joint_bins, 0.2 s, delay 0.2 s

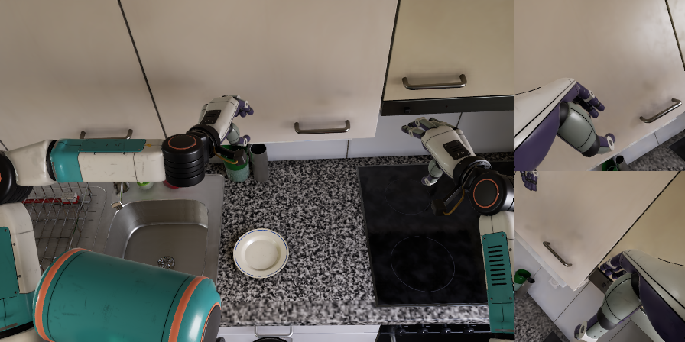R joints 75 104 -54 99 128 -45 -31, 440 -498 614, 54 19 -82, 77 28 57, 93, tips 15 -10 122, 21 103 119, 4 105 123, -13 105 119, -28 102 98. L joints 129 15 -96 107 56 -67 105, 499 -149 664, 47 -36 -81, -85 7 -52, 40, tips 15 -17 122, 21 -74 123, 4 -71 123, -12 -72 120, -28 -74 108. Torso joints 666. Camera -185 -243 1362, 62 8 -78, 2 -100 -8

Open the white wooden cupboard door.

128 128 128 128 128 128 128 255 128 128 128 128 128 128 128 128 128 128 128 128 128 128 128 108 110 119 120 75 124 156 69 128 126 128 128 129 128 128 128 128 128 128 128 128 128 128 128
